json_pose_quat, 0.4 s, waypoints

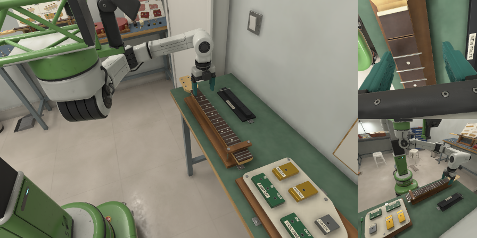R 766 245 104, 0 0 -100, 100 2 0, 76. Base. Camera 464 -490 662, 16 72 -68, 95 -30 -9
{"arm": {"position": [0.766, 0.245, 0.104], "rotation": [0.000, 0.699, 0.715, 0.002], "gripper": 0.076}, "base": [0.000, 0.000, 0.000]}

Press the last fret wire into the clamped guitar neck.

{"arm": {"position": [0.874, 0.284, 0.095], "rotation": [0.000, 0.699, 0.715, 0.003]}}
